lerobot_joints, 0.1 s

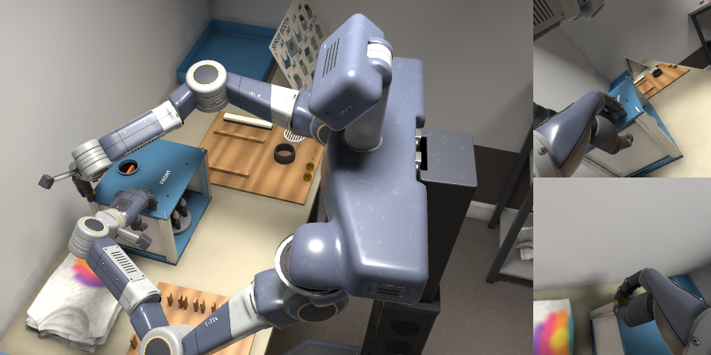R joints 6 91 -105 50 63 -81 96, 674 -117 1013, 0 0 -100, 68 -73 0, 11, tips 16 34 124, 24 56 124, 6 65 126, -10 43 56, -22 42 51. L joints 14 58 -62 61 105 -68 -71, 511 -86 1000, -5 -42 -91, 13 90 -42, 34, tips 15 -22 124, 21 -71 125, 4 -72 125, -12 -72 121, -27 -73 109. Torso joints 647. Base. Camera 66 735 2055, 13 -68 -72, -98 -18 0
{"right_j1.pos": 5.9, "right_j2.pos": 91.3, "right_j3.pos": -104.8, "right_j4.pos": 49.6, "right_j5.pos": 63.1, "right_j6.pos": -81.0, "right_j7.pos": 96.1, "right_grip.pos": 12, "right_thumb_x.pos": 16.1, "right_thumb_y.pos": 34.4, "right_thumb_z.pos": 123.5, "right_index_x.pos": 23.7, "right_index_y.pos": 55.7, "right_index_z.pos": 123.6, "right_middle_x.pos": 5.6, "right_middle_y.pos": 65.5, "right_middle_z.pos": 125.8, "right_ring_x.pos": -9.8, "right_ring_y.pos": 42.9, "right_ring_z.pos": 55.6, "right_little_x.pos": -22.1, "right_little_y.pos": 41.8, "right_little_z.pos": 50.9, "left_j1.pos": 14.2, "left_j2.pos": 58.1, "left_j3.pos": -61.9, "left_j4.pos": 61.1, "left_j5.pos": 105.3, "left_j6.pos": -67.6, "left_j7.pos": -70.9, "left_grip.pos": 36, "left_thumb_x.pos": 14.6, "left_thumb_y.pos": -22.2, "left_thumb_z.pos": 124.3, "left_index_x.pos": 21.4, "left_index_y.pos": -71.5, "left_index_z.pos": 125.3, "left_middle_x.pos": 3.8, "left_middle_y.pos": -71.9, "left_middle_z.pos": 125.4, "left_ring_x.pos": -12.4, "left_ring_y.pos": -71.7, "left_ring_z.pos": 121.4, "left_little_x.pos": -27.3, "left_little_y.pos": -73.3, "left_little_z.pos": 109.1, "t1.pos": 647.4, "forward.pos": 0.0, "left.pos": 0.0, "turn_left.pos": 0.0}

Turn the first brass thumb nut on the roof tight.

{"right_j1.pos": 6.2, "right_j2.pos": 91.3, "right_j3.pos": -104.8, "right_j4.pos": 49.6, "right_j5.pos": 63.3, "right_j6.pos": -81.6, "right_j7.pos": 96.0, "right_grip.pos": 0, "right_thumb_x.pos": 16.6, "right_thumb_y.pos": 57.6, "right_thumb_z.pos": 114.0, "right_index_x.pos": 21.7, "right_index_y.pos": 50.9, "right_index_z.pos": 121.8, "right_middle_x.pos": 5.6, "right_middle_y.pos": 46.5, "right_middle_z.pos": 116.8, "right_ring_x.pos": -10.0, "right_ring_y.pos": 42.7, "right_ring_z.pos": 55.8, "right_little_x.pos": -21.8, "right_little_y.pos": 41.8, "right_little_z.pos": 50.9, "left_j1.pos": 14.0, "left_j2.pos": 58.1, "left_j3.pos": -62.4, "left_j4.pos": 60.6, "left_j5.pos": 104.8, "left_j6.pos": -67.5, "left_j7.pos": -70.7, "left_grip.pos": 34, "left_thumb_x.pos": 14.7, "left_thumb_y.pos": -22.1, "left_thumb_z.pos": 124.3, "left_index_x.pos": 21.4, "left_index_y.pos": -71.1, "left_index_z.pos": 125.2, "left_middle_x.pos": 3.4, "left_middle_y.pos": -67.2, "left_middle_z.pos": 125.4, "left_ring_x.pos": -12.4, "left_ring_y.pos": -71.8, "left_ring_z.pos": 121.3, "left_little_x.pos": -27.2, "left_little_y.pos": -73.5, "left_little_z.pos": 109.1, "t1.pos": 647.1, "forward.pos": 0.0, "left.pos": 0.1, "turn_left.pos": 0.0}
